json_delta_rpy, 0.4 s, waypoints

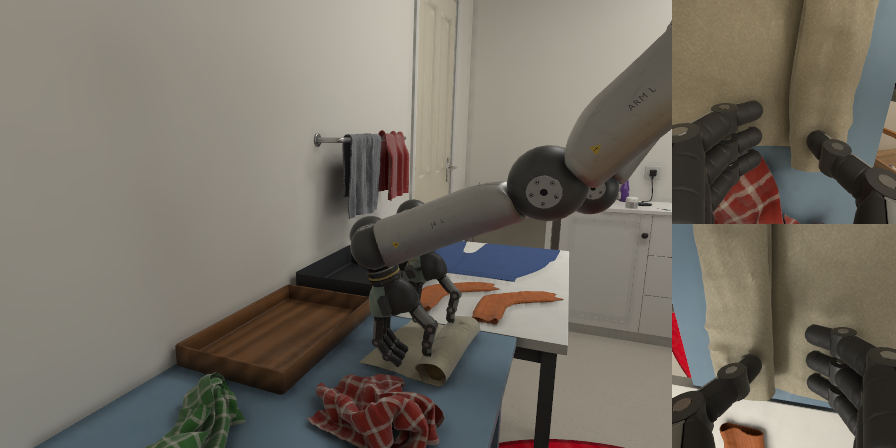R 517 -119 44, -31 14 -94, 95 0 -32, 36, tips 0 -28 145, 23 26 146, 0 26 146, -23 26 146. L 520 64 45, -32 -14 -94, -95 0 32, 36, tips 0 28 145, 23 -26 146, 0 -26 146, -23 -26 146. Camera 283 869 448, 43 -88 -19, -90 -44 0

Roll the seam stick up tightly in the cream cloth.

{"right": {"position": {"x": 2.0, "y": -0.1, "z": 0.0}, "rotation": {"roll": 0.2, "pitch": -1.3, "yaw": 0.0}, "thumb": {"thumb_x": 0.0, "thumb_y": 0.2, "thumb_z": 0.0}, "index": {"index_x": 0.0, "index_y": 0.1, "index_z": 0.4}, "middle": {"middle_x": 0.0, "middle_y": -0.3, "middle_z": 0.1}, "ring": {"ring_x": 0.0, "ring_y": -0.3, "ring_z": 0.4}}, "left": {"position": {"x": 1.4, "y": -0.1, "z": 0.2}, "rotation": {"roll": 0.2, "pitch": -1.1, "yaw": -0.1}, "grip": 0.29, "thumb": {"thumb_x": 0.0, "thumb_y": -0.5, "thumb_z": -0.1}, "index": {"index_x": 0.0, "index_y": 0.2, "index_z": -0.1}, "middle": {"middle_x": 0.0, "middle_y": -0.1, "middle_z": -0.1}, "ring": {"ring_x": 0.0, "ring_y": 0.3, "ring_z": -0.1}}}
